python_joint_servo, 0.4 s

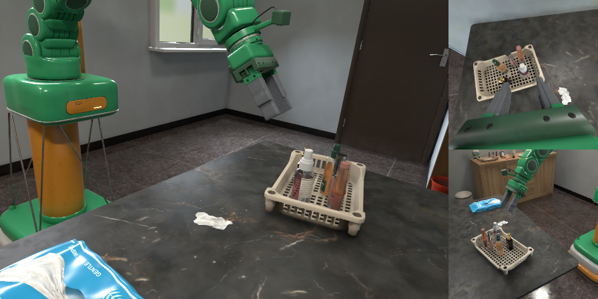R joints 0 17 4 17 4 9 164, 928 -54 188, 59 4 -80, 7 -100 0, 53. Camera 1165 -586 313, -51 78 -35, 82 57 8
arm.servo_j([0.003, 0.295, 0.076, 0.291, 0.072, 0.155, 2.866])
arm.gripper.move(0.053)

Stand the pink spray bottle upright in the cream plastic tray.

finish()
